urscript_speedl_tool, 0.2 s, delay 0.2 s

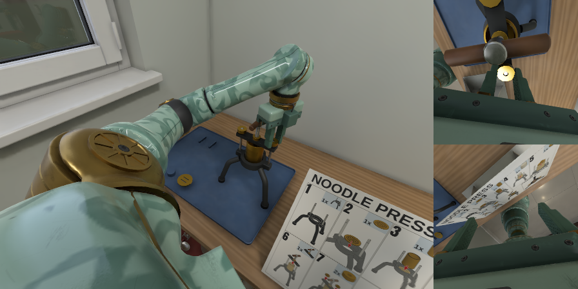R 357 228 122, 0 100 0, 50 0 -87, 110. L 161 363 445, 0 100 0, 87 0 49, 27. Base. Camera 1455, 0 64 76, 100 0 0

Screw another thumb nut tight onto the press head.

speedl(in_tool([0.000, 0.000, 0.000, 0.00, 0.00, 0.00]), a=5) # right
rq_move(0) # right
speedl(in_tool([-0.003, 0.003, 0.005, 0.00, -0.01, -0.02]), a=5) # left
rq_move(162) # left
set_base([0.000, 0.000, 0.00])
